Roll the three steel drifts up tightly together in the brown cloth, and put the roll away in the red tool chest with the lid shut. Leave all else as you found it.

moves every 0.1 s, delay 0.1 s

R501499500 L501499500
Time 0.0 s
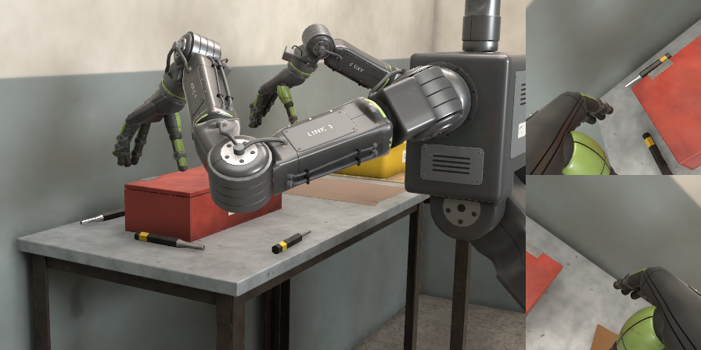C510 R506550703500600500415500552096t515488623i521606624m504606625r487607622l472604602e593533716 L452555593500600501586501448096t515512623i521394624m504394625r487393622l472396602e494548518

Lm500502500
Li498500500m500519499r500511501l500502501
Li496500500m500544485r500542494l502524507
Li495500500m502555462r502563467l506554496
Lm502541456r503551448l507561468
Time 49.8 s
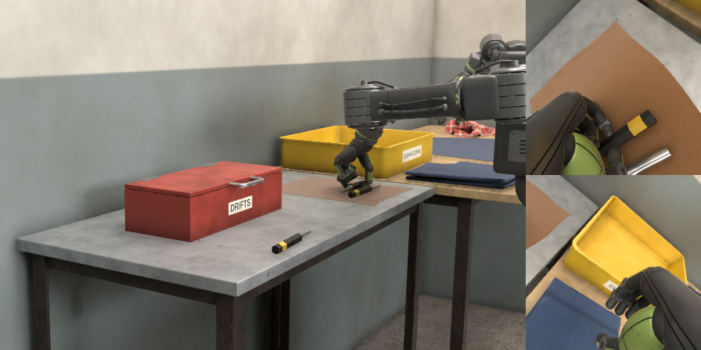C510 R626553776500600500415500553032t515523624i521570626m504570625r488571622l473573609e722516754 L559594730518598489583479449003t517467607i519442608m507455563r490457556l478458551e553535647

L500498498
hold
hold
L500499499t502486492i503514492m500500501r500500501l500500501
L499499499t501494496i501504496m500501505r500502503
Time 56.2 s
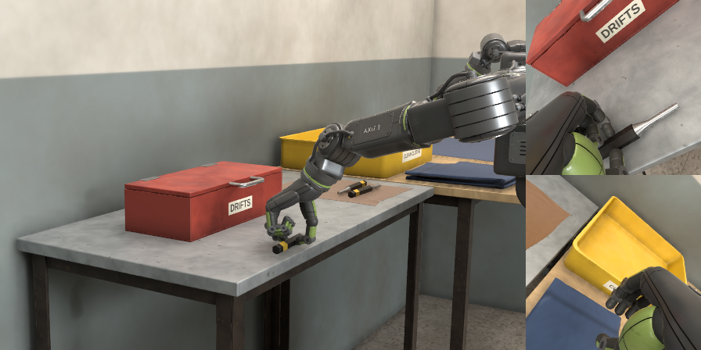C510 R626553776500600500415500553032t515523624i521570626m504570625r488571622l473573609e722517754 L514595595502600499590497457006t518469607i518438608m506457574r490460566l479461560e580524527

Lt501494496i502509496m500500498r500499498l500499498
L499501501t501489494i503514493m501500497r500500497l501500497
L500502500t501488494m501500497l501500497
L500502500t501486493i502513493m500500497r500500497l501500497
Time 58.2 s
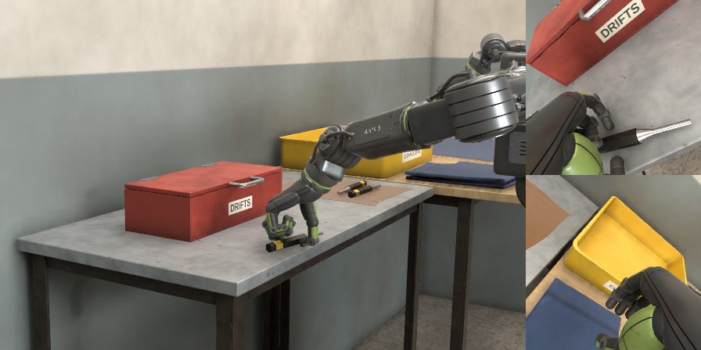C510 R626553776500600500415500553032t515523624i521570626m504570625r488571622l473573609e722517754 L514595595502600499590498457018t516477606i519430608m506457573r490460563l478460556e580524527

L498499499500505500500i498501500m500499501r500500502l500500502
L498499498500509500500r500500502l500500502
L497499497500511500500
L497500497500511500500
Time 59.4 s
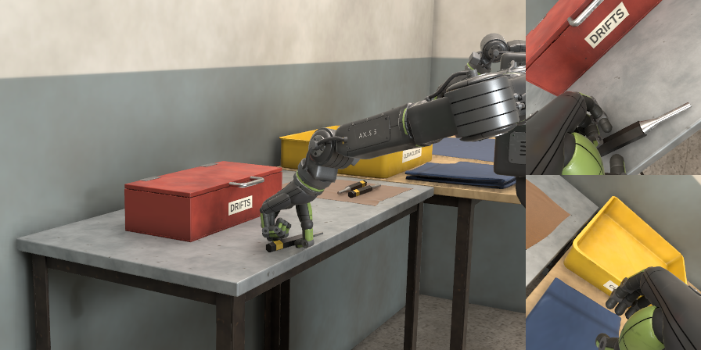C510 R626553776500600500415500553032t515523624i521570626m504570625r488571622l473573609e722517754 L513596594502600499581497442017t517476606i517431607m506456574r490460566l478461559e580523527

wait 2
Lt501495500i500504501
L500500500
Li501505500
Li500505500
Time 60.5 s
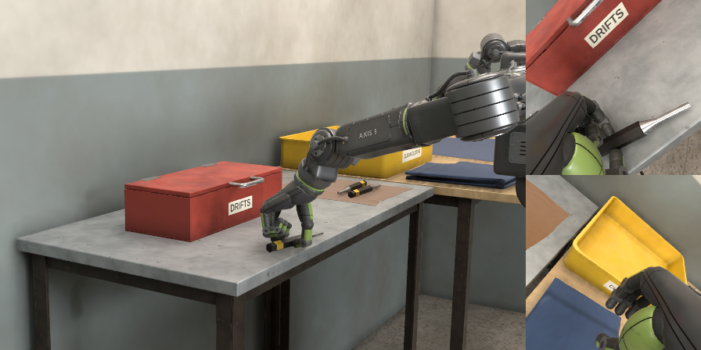C510 R626553776500600500415500553032t515523624i521570626m504570625r488571622l473573609e722517754 L513595593502600498581497442007t517469607i518438608m506456574r490460566l478461559e580523527

Lt501491495i502511494m500500497r500500497l501500498
Lt502486493i503515492
Lm500500497r500500497l501500497
L500501500t502485493i503513494m500500497r500500497
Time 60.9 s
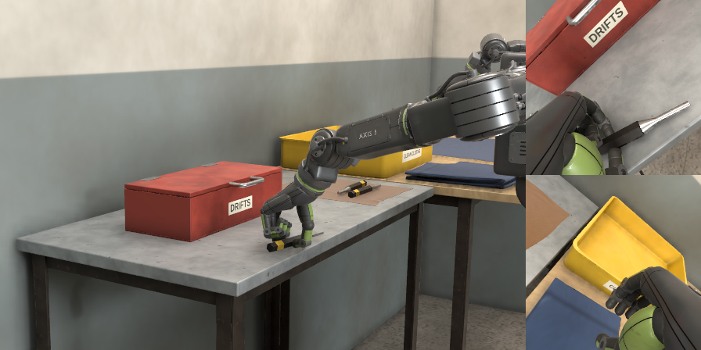C510 R626553776500600500415500553032t515523624i521570626m504570625r488571622l473573609e722517754 L513596593502600498581497442004t518468605i519441606m507456571r490460563l479461557e580523527

Lm500500497l500500498
Lm500500497r500500497l500500498
L500502501m500500497l500500498
Lm500500497r500499497l500499498
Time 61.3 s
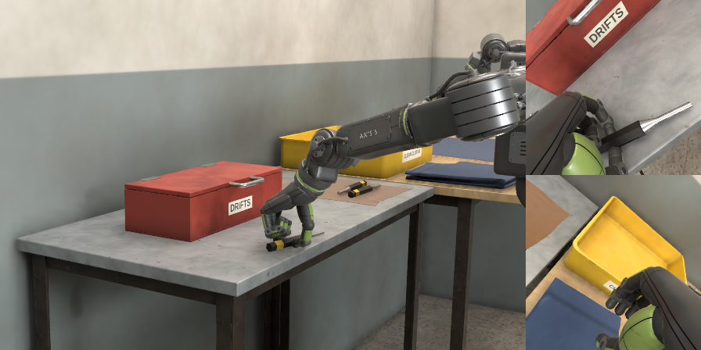C510 R626553776500600500415500553032t515523624i521570626m504570625r488571622l473573609e722517754 L513596593502600498582497442003t518467606i521441607m507456567r490460560l479460554e580523527

L500502500
Li500514493m500500497r499499498l500499498
hold
hold
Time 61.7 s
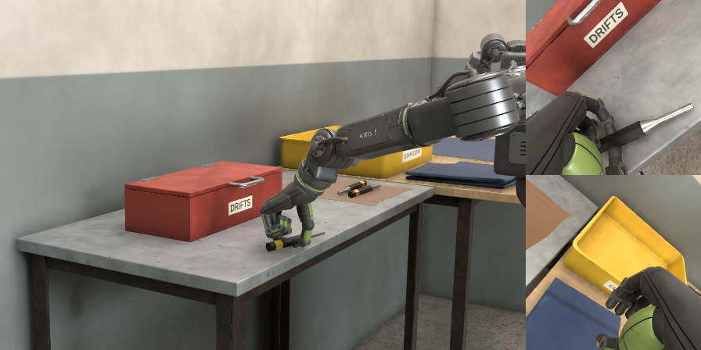C510 R626553776500600500415500553032t515523624i521570626m504570625r488571622l473573609e722517754 L513596594502600499581497442003t518466606i522441607m507456564r490459557l478459552e580523527

L500498500m500499499r500499499l500499499
L500493500
L497488502
L496482507
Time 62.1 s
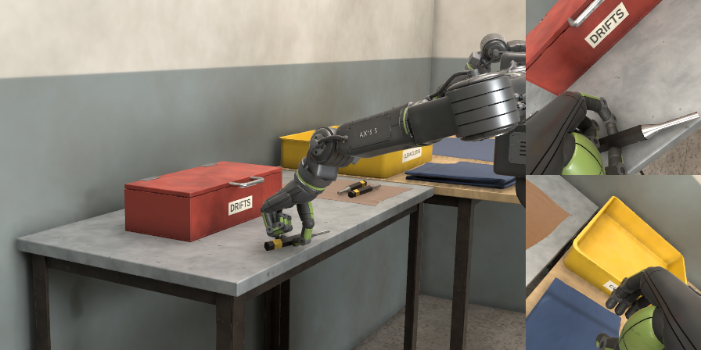C510 R626553776500600500415500553032t515523624i521570626m504570625r488571622l473573609e722517754 L513594593503600498582497442003t517467606i523442607m507455562r490458556l478458551e581523527

L501476522499500500500
L508473538499498499500
L512479549499497498500t503486492r500499499
L514487552498497498500
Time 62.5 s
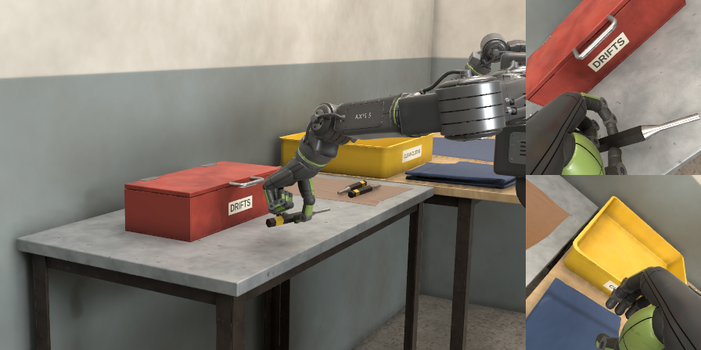C510 R626553776500600500415500553032t515523624i521570626m504570625r488571622l473573609e722517754 L515584607504600497583495444003t517467606i523442607m507455562r490458556l478458551e573524531

L514494554498498498500
L514498554499498499500
L515499554499498499500e461505538
L516499553499498498500t504486492e463504543
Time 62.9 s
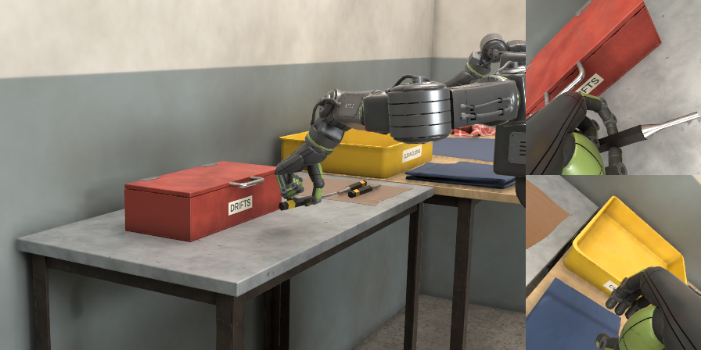C510 R626553776500600500415500553032t515523624i521570626m504570625r488571622l473573609e722517754 L521583628506600495584492447003t518467606i523442607m507455562r490457556l478458551e561527540

L515499553499497498500e465504548
L515500553499497498500e468505554
L515499553499498499500e473505554
L515499553499498499500e477502556
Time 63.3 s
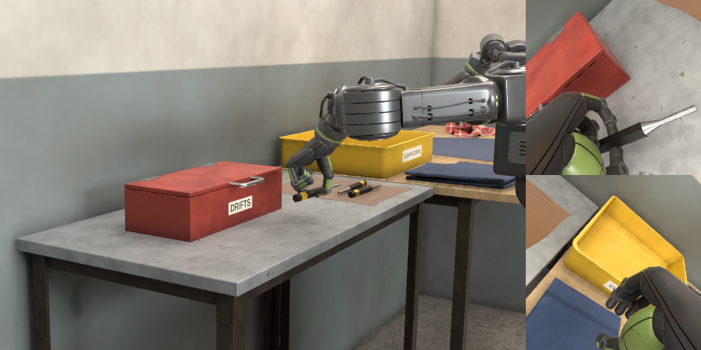C510 R626553776500600500415500553032t515523624i521570626m504570625r488571622l473573609e722517754 L527583650509599493586489450003t519467606i523442607m507455562r490457556l478458551e545529561

L515499553499498499500
L515499552499498498500
L515497552499498498500
L515499552499498499500
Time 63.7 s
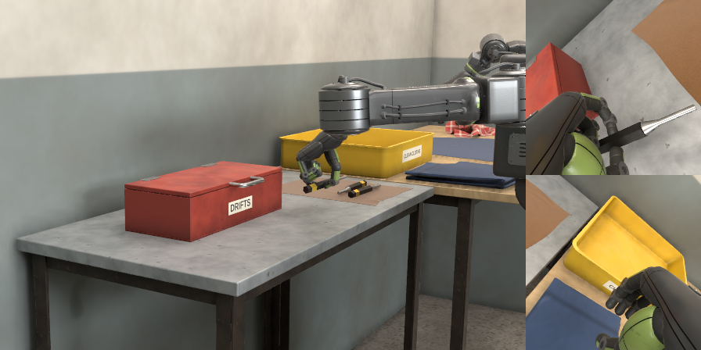C510 R626553776500600500415500553032t515523624i521570626m504570625r488571622l473573609e721518754 L534583676512599491587485453003t519467606i523442607m507455562r490457556l478458551e536530592

L515499552499498499500
L516499552500497499500t503485491i498514492e507498559
L516499551500497499500
L515499551500498499500
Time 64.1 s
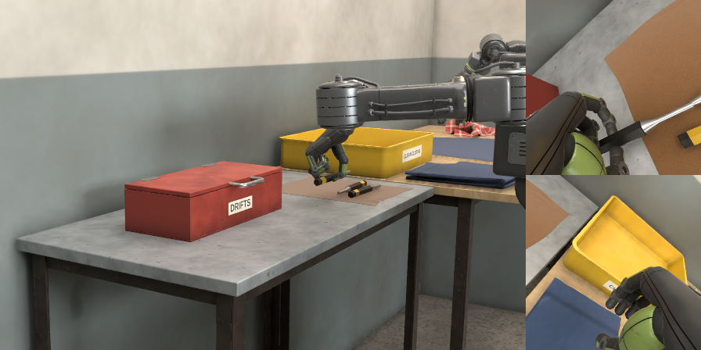C510 R626553776500600500415500553032t515523624i521570626m504570625r488571622l473573609e721517754 L540583699514598490589483457003t521467606i521442607m507455562r490457556l478458551e538530617

L515500552499498498500i500513493
L515501551499498499500
L513513543500498499500
L510525533500498499500t502485491i495514491
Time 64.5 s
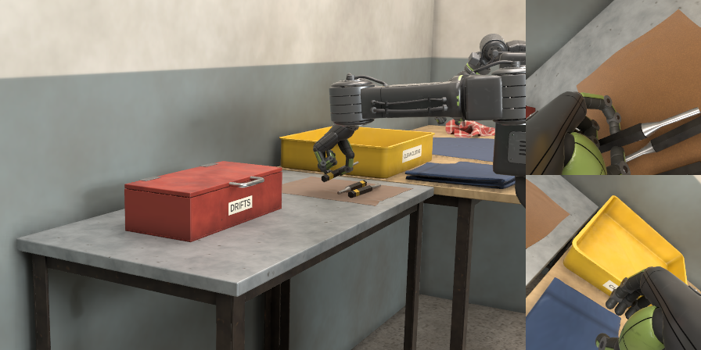C510 R626553776500600500415500553032t515523624i521570626m504570625r488571622l473573609e722517754 L546585719517598489589480460003t520467606i527443607m507455562r490457556l478458551e545531635

L505527518e516511521
L501520506
L499510500i500513493
hold
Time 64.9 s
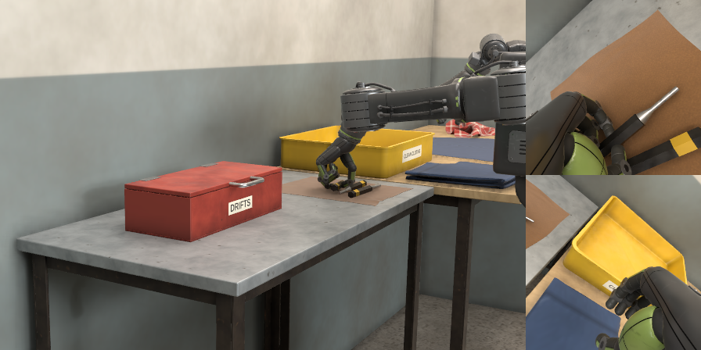C510 R626553776500600500415500553032t515523624i521570626m504570625r488571622l473573609e721517754 L547594727518598489590479461003t522466606i519442607m507455562r490457556l478458551e552536645

hold
hold
L501500497t497485492i502515491
L501497497500501500500
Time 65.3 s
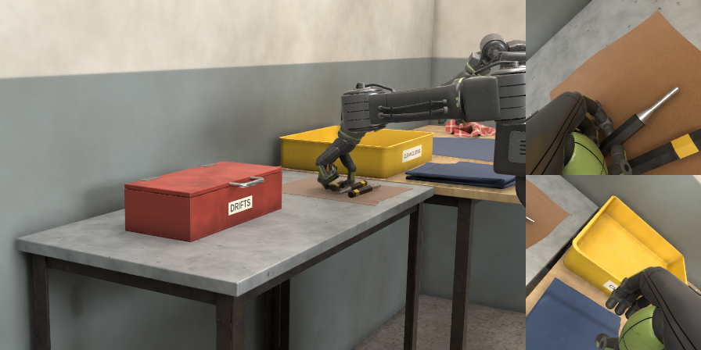C510 R626553776500600500415500553032t515523624i521570626m504570625r488571622l473573609e721517754 L547594727518598489590479461003t522466606i519442607m507455562r490457556l478458551e552536645

L499496497500507501500
L497497497500513501500
L497499496500514500500
L498500497501513500500
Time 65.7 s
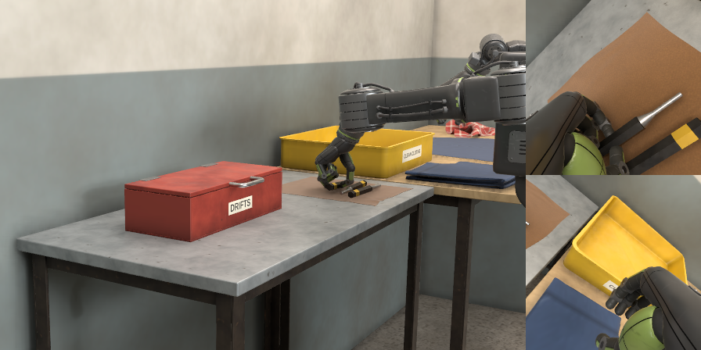C510 R626553776500600500415500553032t515523624i521570626m504570625r488571622l473573609e721517754 L547594726516598487584479451003t520467606i518442608m507455562r490457556l478458551e551536643

L499501498501508500500
L499501499
L500500499
hold
hold
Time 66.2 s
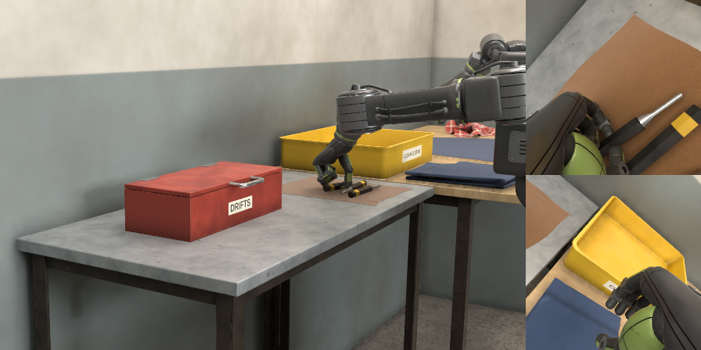C510 R626553776500600500415500553032t515523624i521570626m504570625r488571622l473573609e722516754 L546595726515598486579480443003t519467606i518442608m507455562r490457556l478458551e549537641

L500501499t500486493i503513493m500500501r500500501
L499500499t499495498i501504497m500501505r500502503l500501501
L498499500t498505500i499493500m500501506r500502506l500501505
L498497501t498508500i499489500m500502508r500502509l501502505
L498492500t498509501i498488501m500501507
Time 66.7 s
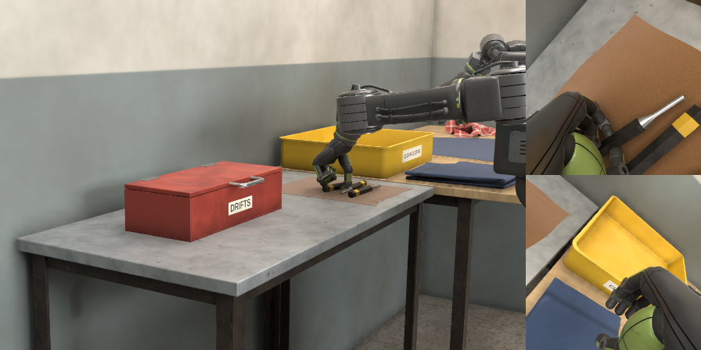C510 R626553776500600500415500553032t515523624i521570626m504570625r488571622l473573609e721517754 L546595726515598486579479443005t518468607i518440607m507456567r490459559l478459553e550537641

L499485499500500501500t499506500i499491500m500500506l500500502
L500473499503500505500t500502500i500498500l500500502
L502465498506501508500i500501500r500500501e493482493
L501475498505501506500l500500502e495484496
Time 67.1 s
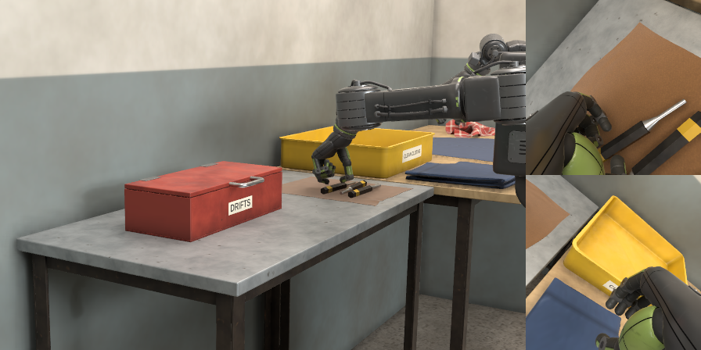C510 R626553776500600500415500553032t515523624i521570626m504570625r488571622l473573609e721517754 L545587727510599488580485442018t517476607i517429608m507457574r490460566l478460557e548531640

L500490498e499494500
Ll500500501e501501502
hold
Ll501501501
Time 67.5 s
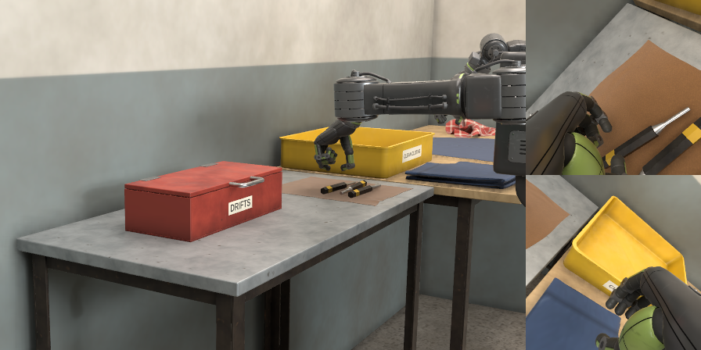C510 R626553776500600500415500553032t515523624i521570626m504570625r488571622l473573609e721517754 L545583726507599491580489441018t517476607i517430608m507457575r490460566l478460559e547530639

hold
L501498498
L501498497
L501498497
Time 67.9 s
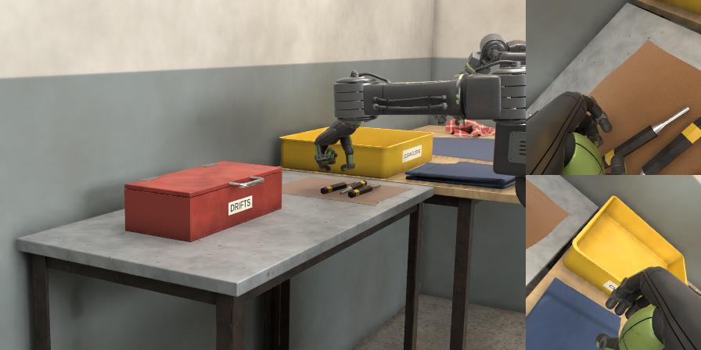C510 R626553776500600500415500553032t515523624i521570626m504570625r488571622l473573609e721517754 L545582726507599491580489441018t517476607i517430608m507457575r490460566l479461560e547530639

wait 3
L500499499t500501501i500498503m500500501
Lt501507510i499490512m499498515r500501506l500501502
Lt502521517i501476517m498483537r499495532l502504516
Lt499530515i504469512m497451547r495466553l498485541
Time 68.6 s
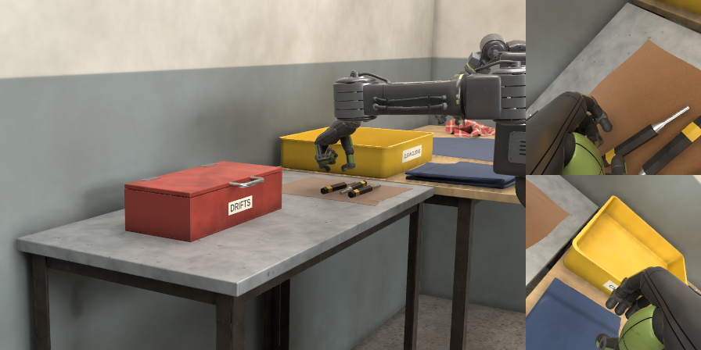C510 R626553776500600500415500553032t515523624i521570626m504570625r488571622l473573609e721517754 L545582726507599491580489441021t517478610i516427613m506457579r490460568l479461560e547530639

Lt499528506i504480504m499442533r498436546l493450545
Lt497515500i504492500m500460513r499440522l492437526
Lt498507498i502496499m500479500r501470504l493453502
Lr500487498l500480494
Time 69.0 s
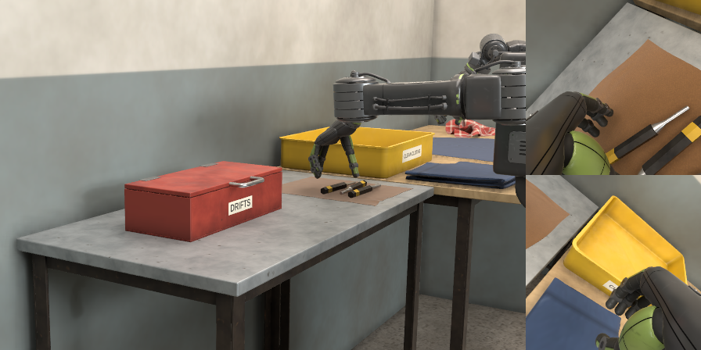C510 R626553776500600500415500553032t515523624i521570626m504570625r488571622l473573609e721517754 L545582726507599491580489441096t516511624i521397625m504400626r488400623l472410609e547530639

L500498498t499498501i500502501m500502500r500498499l501498499
L496486490502499502500t500485501i500512501m500512500r500508498l501512503
L491469478504499505500t500484501m500513500r500510499l500510504
L485465466505499508500i500511500m500512500r500510499l500507502e481481465
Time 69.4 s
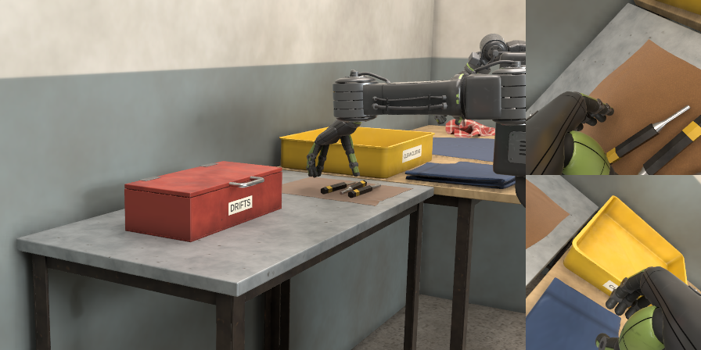C510 R626553776500600500415500553032t515523624i521570626m504570625r488571622l473573609e721517754 L545580725506600492581491441092t515508624i521400626m504401625r488399622l473405607e546529637

L482473458506499509500t500491499i500510499m500512500r500512500l500513500e481485457
L480483454507499509500t499488500i500511500m500512500r500513500l500512500e483491452
L479491453507499509500t500487500i500511500m500512500r500512500l500511500
L478494452506499509500t500488500i500513500m500512500r500512500
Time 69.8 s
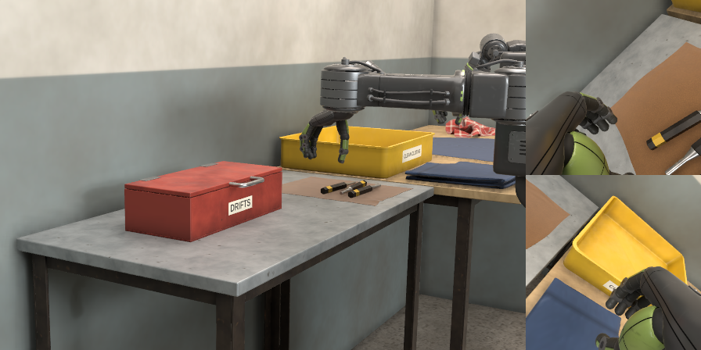C510 R626553776500600500415500553032t515523624i521570626m504570625r488571622l473573609e721517754 L536568706491600503582509443056t515489624i521416625m504419625r488416621l473423609e537523613

L478494451506498509500t500490500i500512500m500510500r500512500l500504500
L479495451507498510500t500493500i500505500m500505500r500505500l500503500
L479495451507499510500t500498500i500504500m500503500r500505500e502502443
L478494451506499509500t500501500i500501500m500501500e507501442
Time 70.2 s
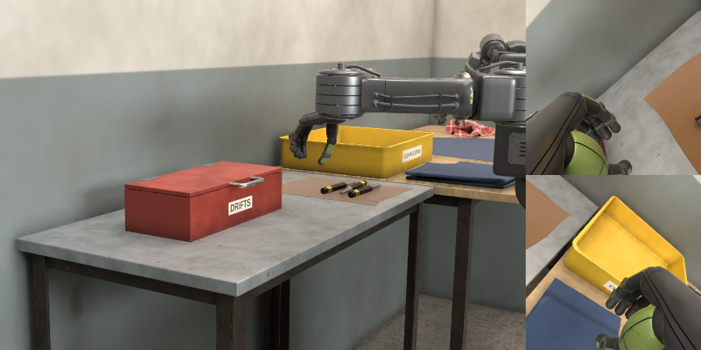C510 R626553776500600500415500553032t515523624i521570626m504570625r488571622l473573609e721517754 L526566686476596512580527446033t515477624i521428625m504429625r488428621l473428609e536525588

Re500498500 L478494452506499509500t500493498i500506499m500503499e511504442
L478495451507499509500t500499500i500501500m500501500e518505441
L478494451507499510500t501489498i500506499m500503499
L478496451507498510500t500502501i500499501m500499501
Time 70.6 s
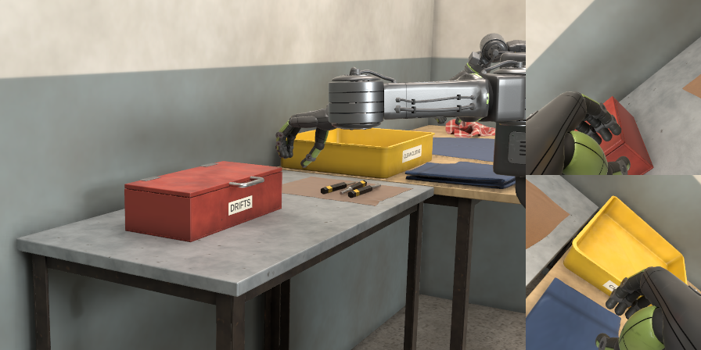C510 R626553776500600500415500553032t515523624i521570626m504570625r488571622l473573609e722517754 L516564665463590521576543451027t515474624i521432625m504432625r488430621l473428609e544527563

L478495452507498510500
L478495452507499509500i500497500
L478496452507499509500
L480506456506499509500
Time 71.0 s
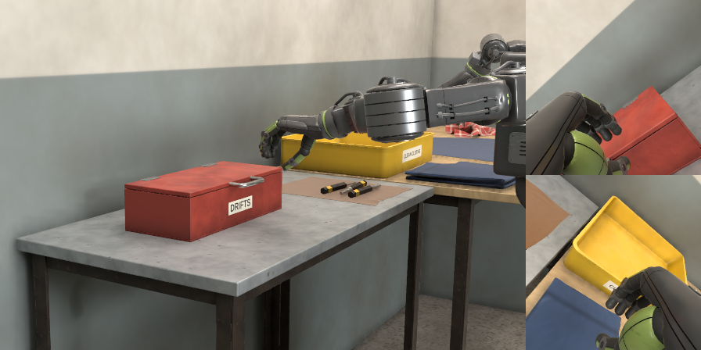C510 R626553776500600500415500553032t515523624i521570626m504570625r488571622l473573609e722517754 L508562647451583528571556457029t515475624i521431626m504431626r488430621l473428609e555528547

L483519464505499508500
L489519478503499505500
L496509492
hold
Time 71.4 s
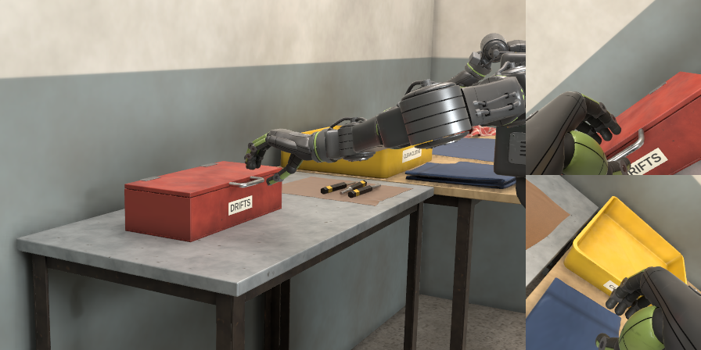C510 R626553776500600500415500553032t515523624i521570626m504570625r488571622l473573609e722517754 L501567632442575533564567462029t515475624i521431625m504431626r488430621l473428609e566528536

hold
hold
hold
hold
L499500501
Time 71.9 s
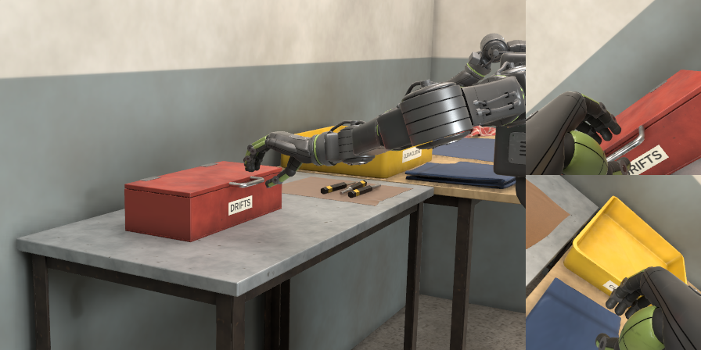C510 R626553776500600500415500553032t515523624i521570626m504570625r488571622l473573609e721517754 L501567632442575533564567462029t515475624i521431625m504431626r488430621l473428609e566528536

hold
L499500501
hold
hold
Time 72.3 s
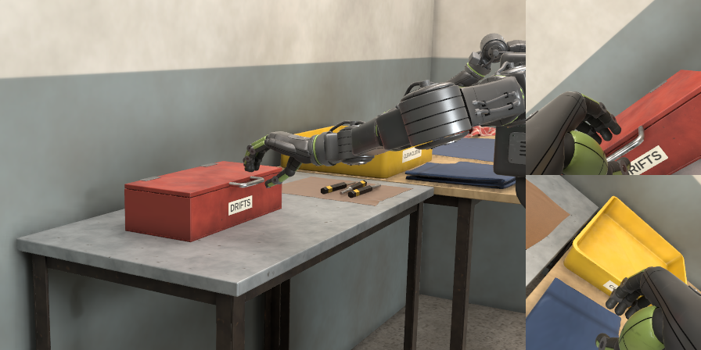C510 R626553776500600500415500553032t515523624i521570626m504570625r488571622l473573609e721517754 L501567633442575533564567462029t515475624i521431625m504431626r488430621l473428609e565528536

L496505502t500495500i500507500m500506499r500508500l500508500
L493510504i500510500r500510500l500510500
L493512504t500495500i500506500m500506500r500505500l500505500
L494509504t500496500i500504500m500504500r500504500l500503500
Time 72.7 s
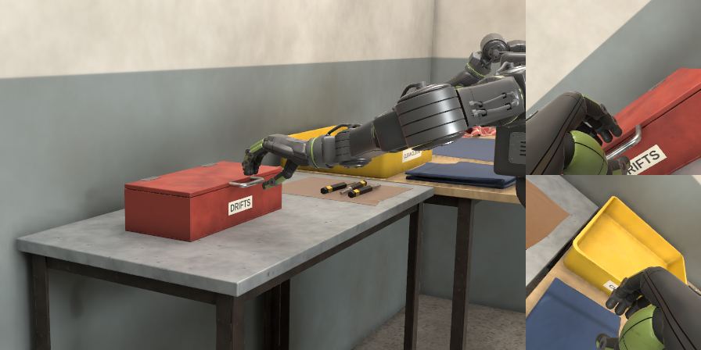C510 R626553776500600500415500553032t515523624i521570626m504570625r488571622l473573609e721517754 L499569633442574533564567462021t515472624i521436625m504435625r488437622l472435610e564529538

L495506503t500496500m500504500
L497502502t500496500r500502500l500502500
L498496500t500496499i500502500m500501500
L499488500500500499500t500499500i500499500
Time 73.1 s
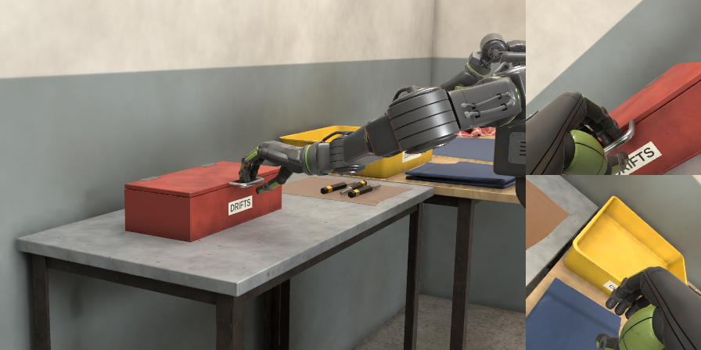C510 R626553776500600500415500553032t515523624i521570626m504570625r488571622l473573609e721517754 L497572635442575533564567462012t515467624i521440625m504440625r488440622l472438609e562530539

L497476501499500498500t500495499i500503500m500501500
L494464503499500498500t501489497i500505498m500503499r500505500l500505500
L490456506499500498500t500498500i500501500m500501500r499500500l500500499
Re499500500 L485453510498500497500t500499500i500498500r500499500l500499500e492489507
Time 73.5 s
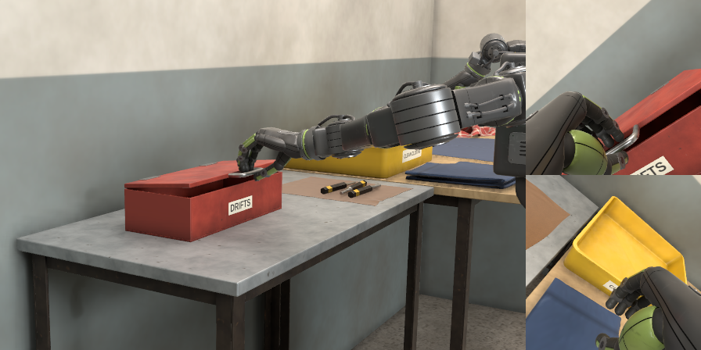C510 R626553776500600500415500553032t515523624i521570626m504570625r488571622l473573609e721517754 L496563635444576532566565462008t515466624i521443625m504441625r488441622l472439610e563528539

L480453513498500497500t499502501m500499501e485489514
Re499500500 L475454515498500497500e482488519
L470459518498500496500m500499500e479487524
L467463520498500497500t500497499
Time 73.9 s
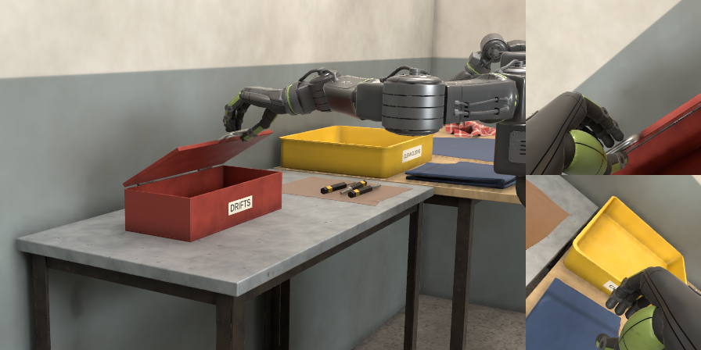C510 R626553776500600500415500553032t515523624i521570626m504570625r488571622l473573609e721517754 L488544640447579530569561460012t515468625i521441625m504441625r488440622l472438609e557524544

L464468522498500497500
L461473523498500497500t500497499
L458479525499500497500t500497499
L457484526499500497500e481485544
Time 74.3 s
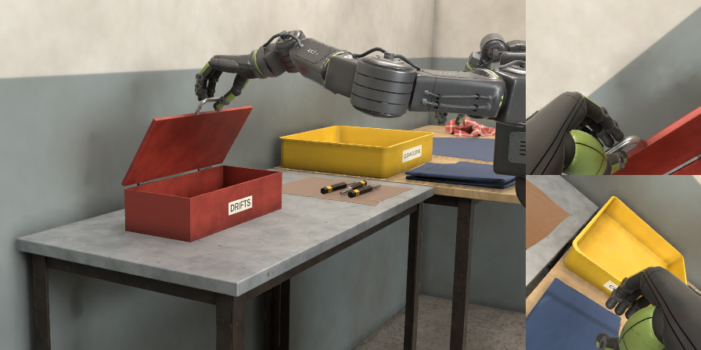C510 R626553776500600500415500553032t515523624i521570626m504570625r488571622l473573609e722517754 L472530649451583528571556458011t515466625i521441625m504440625r488440622l472438610e547518558

L459490524498499498500t501498499e484485545
L462495521498499498500
L469500517
L475502513500500499500
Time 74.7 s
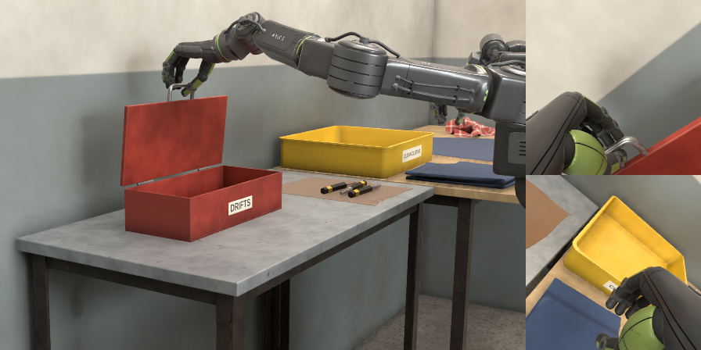C510 R626553776500600500415500553032t515523624i521570626m504570625r488571622l473573609e721517754 L455525660456586526574551457009t515465624i521441625m504440625r488440622l472438610e540512577

L482503509
L488502505499499500500t500501501
L494501501
L499500499500500500500
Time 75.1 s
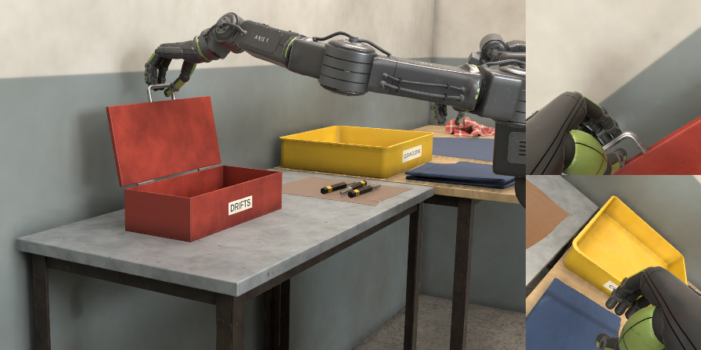C510 R626553776500600500415500553032t515523624i521570626m504570625r488571622l473573609e722517754 L446526665457587524575550456009t515465624i521441625m504440625r488440622l472438610e537512589

Lt500501500
hold
hold
hold
hold
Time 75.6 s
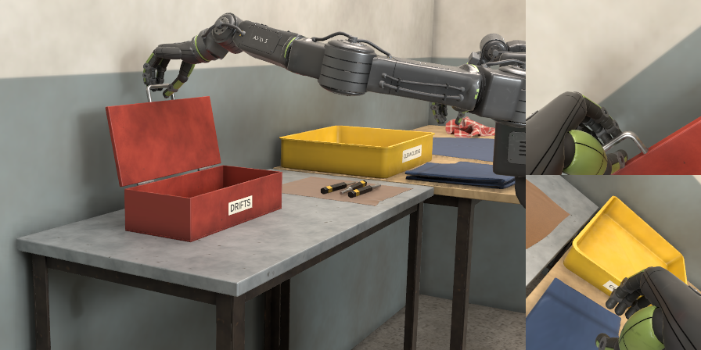C510 R626553776500600500415500553032t515523624i521570626m504570625r488571622l473573609e722517754 L446527665457587525575550456010t515466624i521441625m504440625r488440622l472438610e537512589

L501499498
hold
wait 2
R496502494500499500500 Lt500511500i500489500m500489500r500490500l500491500
R491506489500498500500 L501498499
